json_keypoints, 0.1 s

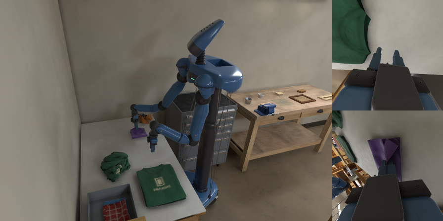R 489 -321 36, 0 71 -70, 7 -70 -71, 6. L 416 125 126, 7 -2 -100, 1 -100 2, 35. Base. Camera 666 1447 1206, -23 -85 -48, -97 24 3
{"right": {"points": [489.5, -406.2, 119.9, 488.3, -311.4, 45.2, 490.1, -329.6, 26.6]}, "left": {"points": [407.7, 127.4, 246.0, 416.6, 97.1, 127.0, 416.3, 152.4, 125.8]}, "base": [0.0, 0.0, 0.000]}

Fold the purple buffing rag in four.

{"right": {"points": [489.7, -406.3, 119.7, 488.4, -311.8, 44.7, 490.1, -329.4, 26.8]}, "left": {"points": [408.1, 127.2, 246.0, 417.0, 96.9, 126.9, 416.7, 152.2, 125.7]}, "base": [0.1, -0.1, 0.000]}
